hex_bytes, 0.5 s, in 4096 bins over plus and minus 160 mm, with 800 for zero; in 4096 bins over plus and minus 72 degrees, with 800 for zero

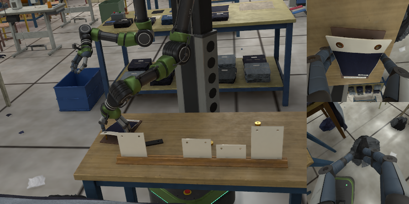R -505 637 1817, -47 74 -47, -70 0 71, 24, tips 0 -21 145, 12 20 147, -12 20 147. L -260 777 1340, 2 99 15, -93 -4 36, 103, tips 0 61 146, 12 -58 147, -12 -60 147. Base. Camera 1670, -5 44 90, 99 12 0

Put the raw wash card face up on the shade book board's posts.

800800800800800800CEF8008008008008008008008008008038058438027B57FD4CE800800800800800800800800800800800800
